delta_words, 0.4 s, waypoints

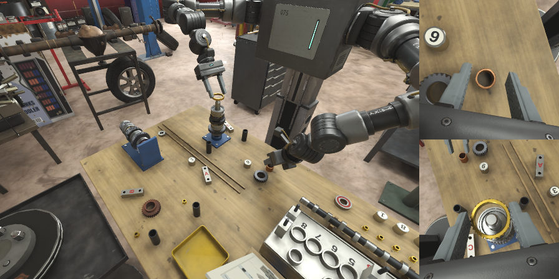R 34 374 700, 34 76 -56, -85 0 -53, 50. L 249 563 506, -16 84 52, 96 0 29, 44. Base. Camera 618, 0 67 75, 100 0 0

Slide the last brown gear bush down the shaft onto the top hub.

R down 46 tipaway 0 close 11 L left 2 down 27 away 2 close 27
